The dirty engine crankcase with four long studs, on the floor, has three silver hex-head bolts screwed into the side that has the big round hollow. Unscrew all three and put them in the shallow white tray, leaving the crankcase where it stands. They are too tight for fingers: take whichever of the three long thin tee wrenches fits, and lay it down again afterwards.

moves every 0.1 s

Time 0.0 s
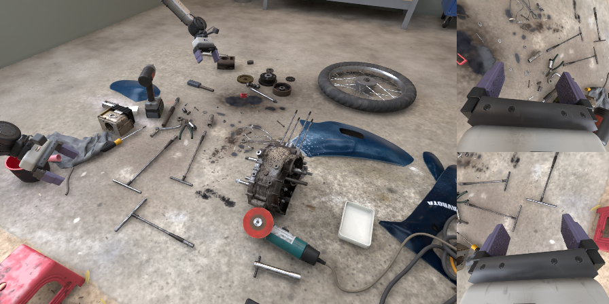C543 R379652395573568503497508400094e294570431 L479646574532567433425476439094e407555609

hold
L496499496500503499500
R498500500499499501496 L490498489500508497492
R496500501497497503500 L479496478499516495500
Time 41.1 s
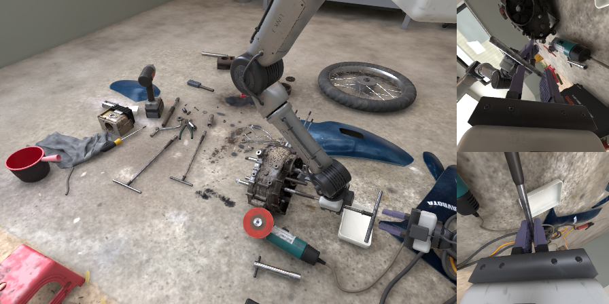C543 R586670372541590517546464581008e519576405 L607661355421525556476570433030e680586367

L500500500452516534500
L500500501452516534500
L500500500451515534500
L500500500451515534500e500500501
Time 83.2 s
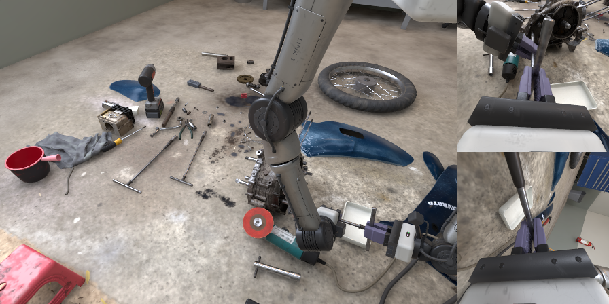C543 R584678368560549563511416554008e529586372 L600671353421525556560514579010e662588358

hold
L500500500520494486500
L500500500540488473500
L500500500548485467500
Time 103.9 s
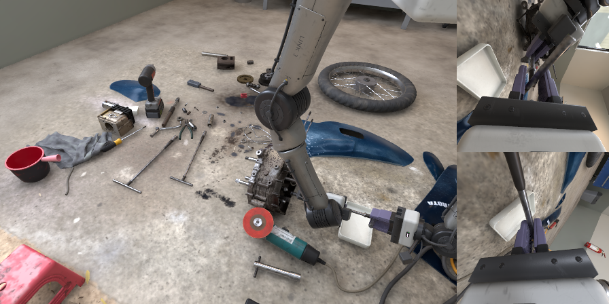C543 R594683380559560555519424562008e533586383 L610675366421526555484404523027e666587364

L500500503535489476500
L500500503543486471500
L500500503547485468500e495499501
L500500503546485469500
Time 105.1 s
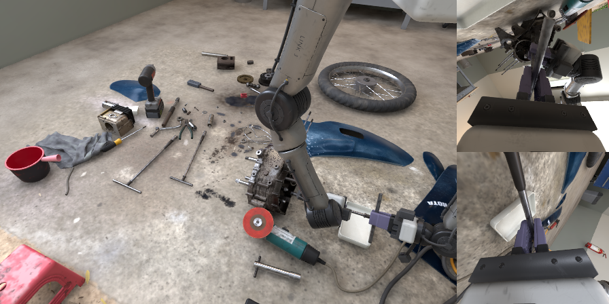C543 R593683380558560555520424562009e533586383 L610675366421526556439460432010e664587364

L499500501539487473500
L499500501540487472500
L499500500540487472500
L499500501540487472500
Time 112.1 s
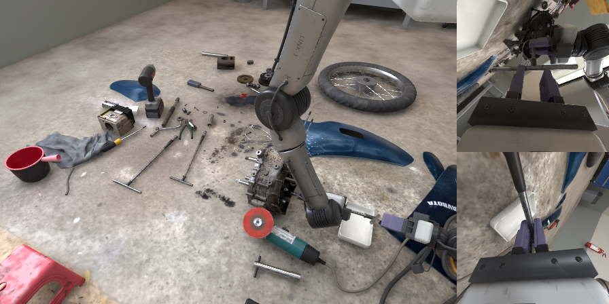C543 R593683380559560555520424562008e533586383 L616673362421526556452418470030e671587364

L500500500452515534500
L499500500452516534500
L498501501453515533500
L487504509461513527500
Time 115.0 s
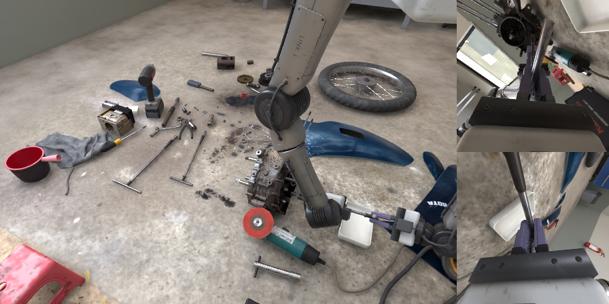C543 R593683380559559555519424562009e533586383 L610675366421525556474568432010e664587364

hold
L500500501
R499499501500499500500
R499499501
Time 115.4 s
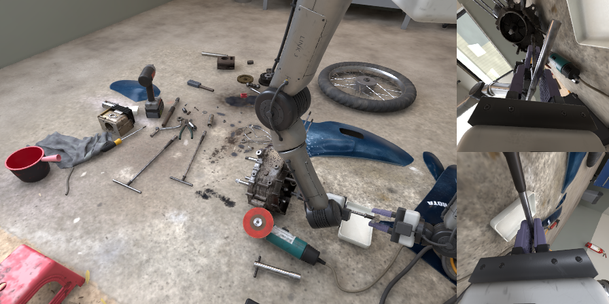C543 R593683380558560555520424562008e533586383 L610675366421526556481576438030e664587365

L501500499498501501500
L512496491490503507500e507499502
L522493485480507515500e515499504
L517494488467511523500e514499502
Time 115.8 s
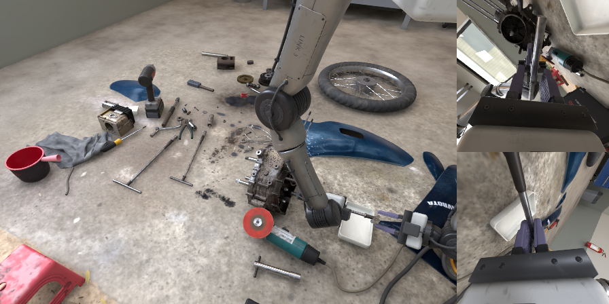C543 R593683380559560554520424562008e533586383 L613674364421526556474568431030e667587366

L506498496457514530500e507500500
L498500501453515534500
L498501501452516534500
L499500500452516534500
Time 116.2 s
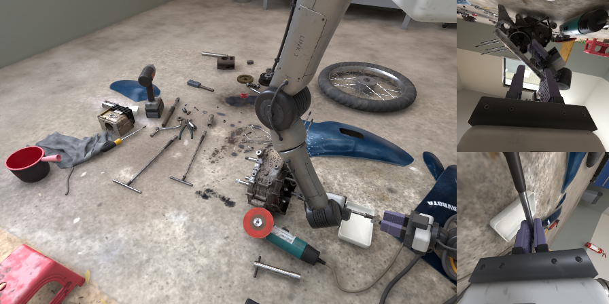C543 R593683380559560555520424562008e533586383 L616673362421526556440489421030e670587365

L500500500452516534500
L500500500452515534500
L499500501451515534500e501500501
L499500500451515534500
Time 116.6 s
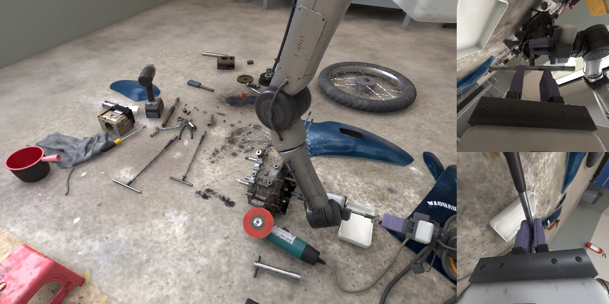C543 R593683380559560555519424562008e533586383 L616673362421526556451418469030e671587365

L499500500452516534500
L500500500452516534500
L498500502453515533500
L487504509461513527500
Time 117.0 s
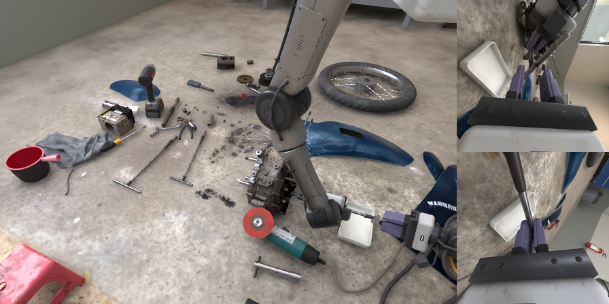C543 R593683380559560555520424562008e533586383 L616673362421526556498409540030e672587364

L477507516472510520470
L480505513485505511500
hold
hold
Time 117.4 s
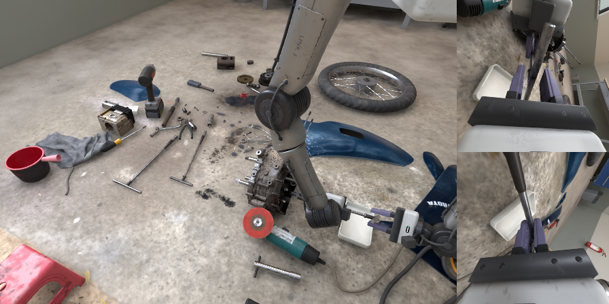C543 R593683380559560554520424562008e533586383 L609675367421526556519424562030e667587363

L502500500500500500500
hold
hold
hold
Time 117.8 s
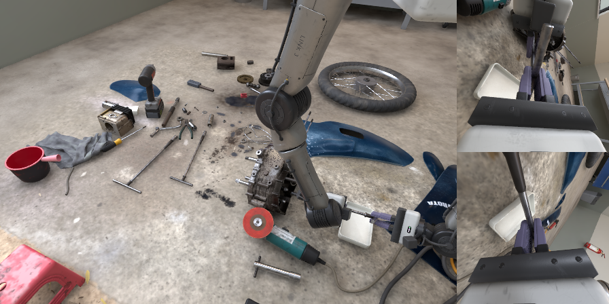C543 R594683381559560555519424562008e533586383 L610675366421526556519424562010e667587363

hold
hold
L498500501520493486500e496500503
L498500501540487473500
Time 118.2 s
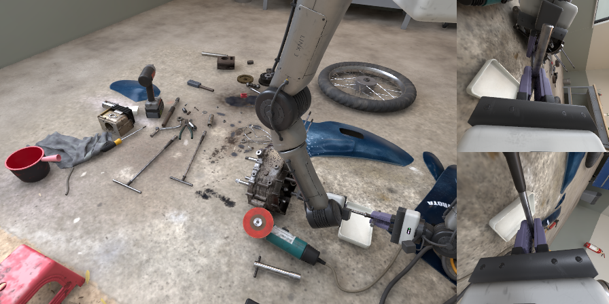C543 R594683381559559555519424562009e533586383 L610675366421526556505412548010e666587363

L498500501549484466500
L498499501549484466500
L499499501548484466500
L499499501549484466500
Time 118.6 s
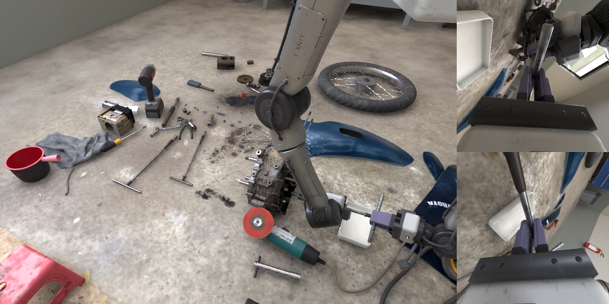C543 R594682381559559555518424562009e533586383 L610675366421526556455413478010e666587363

L499500501549483465500e497500505
L498499501549484465500
L498499501549484466500
L499499501549484466500
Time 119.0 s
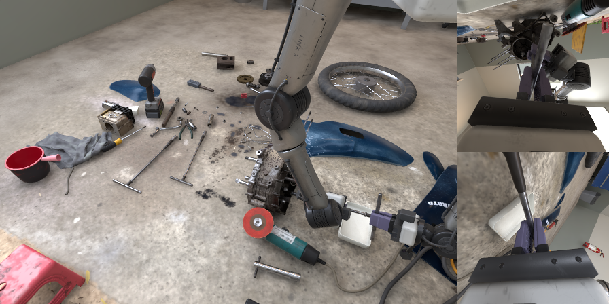C543 R593682381559559555518424562009e533586383 L610675366421525556439480423010e665587363

L499499501548484466500
L499499501549484465500
L499500501549484465500e496499505
L499500501545486468520
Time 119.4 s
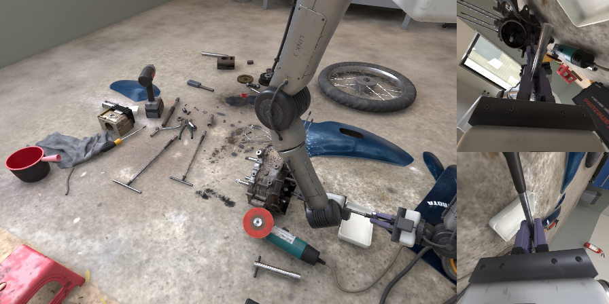C543 R593683380559559555519424562009e533586383 L610675366421526556468561427010e664587364

L499500501529491479500
hold
hold
L500500501500500500500
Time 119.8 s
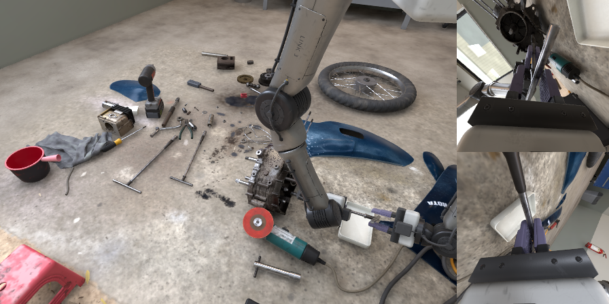C543 R593683380558560555520424562008e533586383 L610675366421526556481576438030e664587365

hold
L502500499498500501500
L512496491490503507500
L522493485479507515500
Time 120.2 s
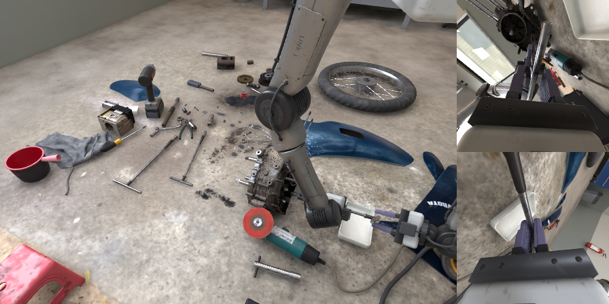C543 R593683380558560555520424562008e533586383 L613674364421526556474568432030e666587365

L518495488467511523500
L507498496457514530500
L498499500453515534500
L498500501452516534500
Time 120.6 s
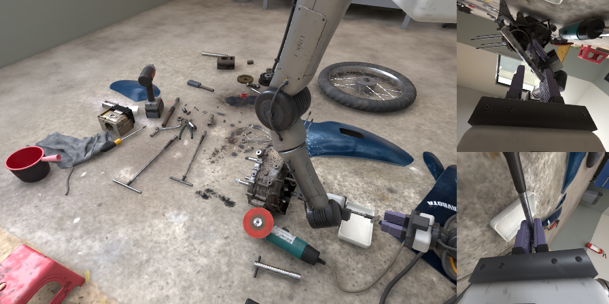C543 R593683380558560555520424562008e533586383 L616673362421526556445510417030e671587365

L499500500451516534500e500500500
L500500500451516534500
L499500501452516534500
L500500501452516534500
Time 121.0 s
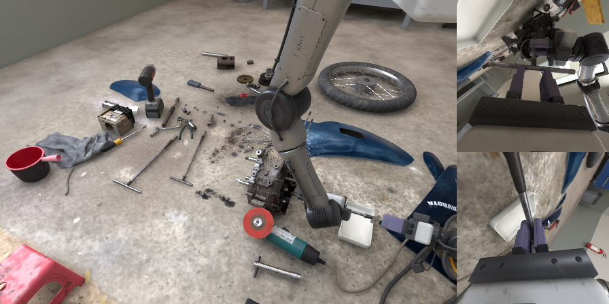C543 R593683380558560555520424562008e533586383 L616673362421526556447424461030e671587365

L500500501452515534500
L500500501452515534500e500500500
L500500500452516534500
L497501502453515533500
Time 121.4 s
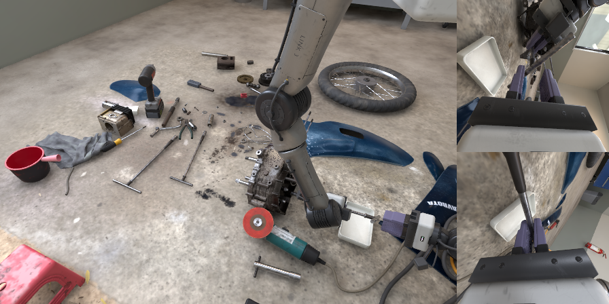C543 R593683380558560555520424562008e533586383 L616673362421526556492406533030e672587364

L487505509461512527500
L477507516472509520470
L481505513485506511500
L492502505
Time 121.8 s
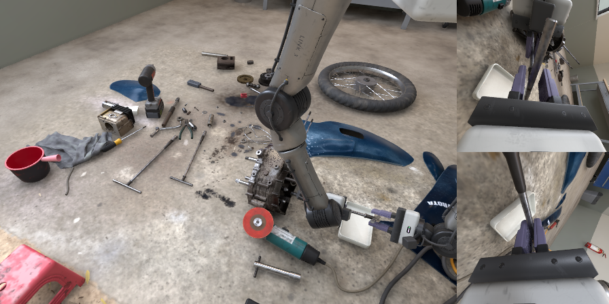C543 R593683380559560555520424562008e533586383 L610675366421525556520424562022e667587363

L500500500499500500500
R500500501500500500500
hold
L500500501
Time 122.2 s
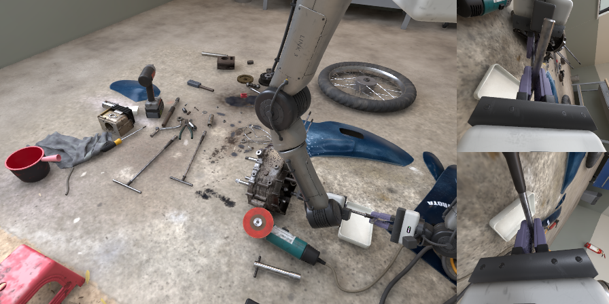C543 R593683381558560555519424562008e533586383 L610675366421526556519424562010e667587363

hold
hold
R499500500 L500500501520494486500
L500500501540487472500
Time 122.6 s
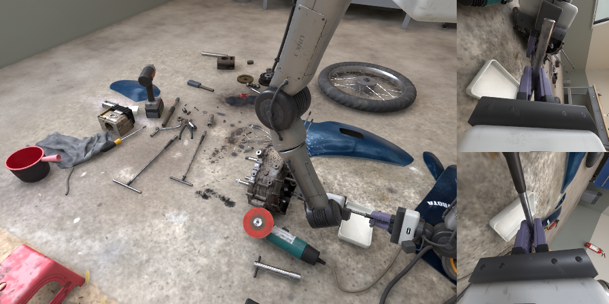C543 R593683380559560555519424562009e533586383 L610675366421526556505412547010e667587363

R499500500 L500500501548485466500e497500503
R499500500 L500499500548485466500
R499499500 L500499500548484466500
L500500501549484466500
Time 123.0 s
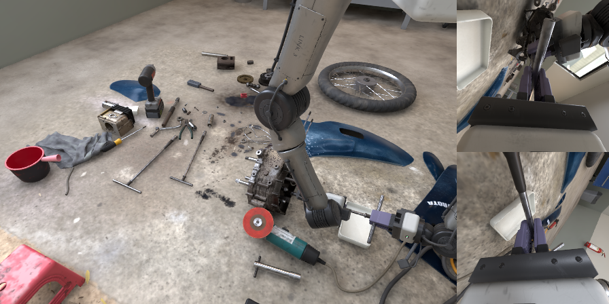C543 R593682380559560555519424562009e533586383 L610675366421526556460409486010e666587364

R499500500 L500500500549484466500
L500500500549484466500
R498499500 L500500500549484465500e497500503
L500500500549484465500
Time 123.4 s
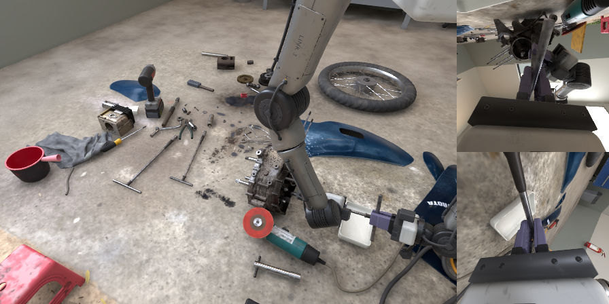C543 R593682380559560554519424562009e532586383 L610675366421525556439481423010e665587363

R498499500 L500500500548485466500
L500500500548485466500
R499500500 L500500500548484465500
R499500500 L500500500545485467520
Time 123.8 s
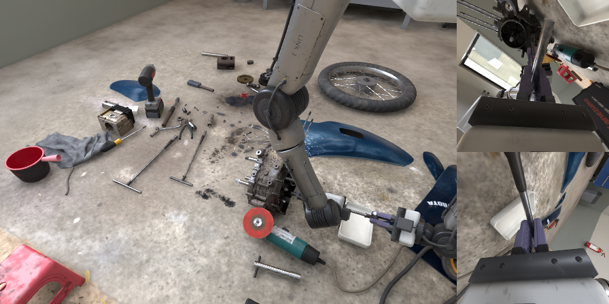C543 R593682380559559555519424562009e532585383 L610675366421526556469561427010e665587364

L500500501529491480500
L500500501511497492500
hold
hold
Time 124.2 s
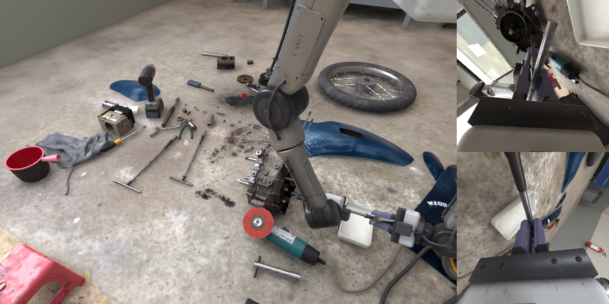C543 R593682380559560554520424562008e532585383 L610675366421526556481576438023e665587364

hold
hold
hold
L501499498499500502500
L512496491490503507500e507500504
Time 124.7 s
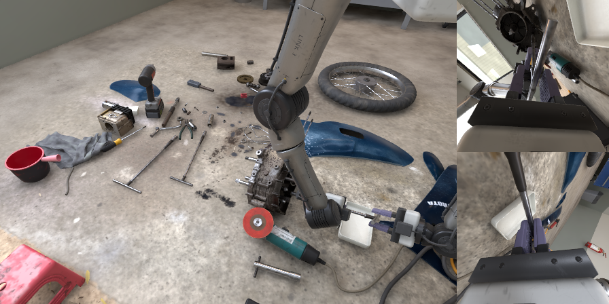C543 R593682380559560554520424562008e532585383 L610675366421526556480575437030e665587364

L522493485479507514500e516499506
L518495489467511523500e515500503
L507498496458514530500e508500499
L498499500453515534500e503500499
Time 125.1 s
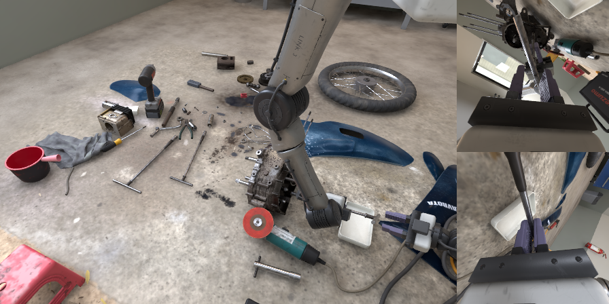C543 R593682380558560555520424562008e532586383 L617673362421526556452532418030e670587366

L498500501452516534500
L500501500451516534500
L501500500452515534500
L500500501452516534500
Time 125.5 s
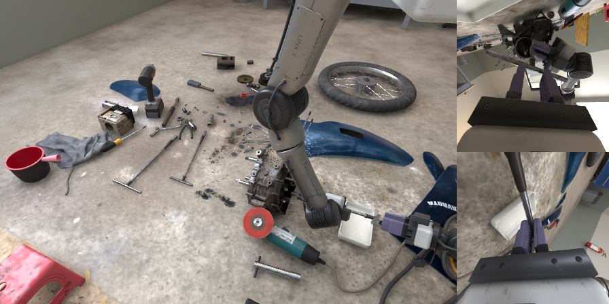C543 R593682380559560555520424562008e532586383 L617673362421526556440448439030e671587365

L499500501452516534500
L499500500451515534500e499500500
L500500500452515534500
L500500501452516534500
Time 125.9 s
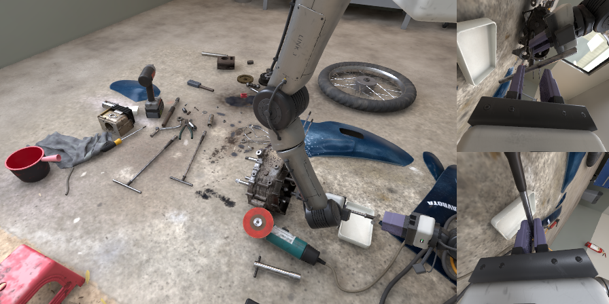C543 R593682380559560554520424562008e532585383 L616673362421526556473404506030e672587364

L498501502453515533500
L487504509461512527500
L477507516472509520470
L481505513485505511500
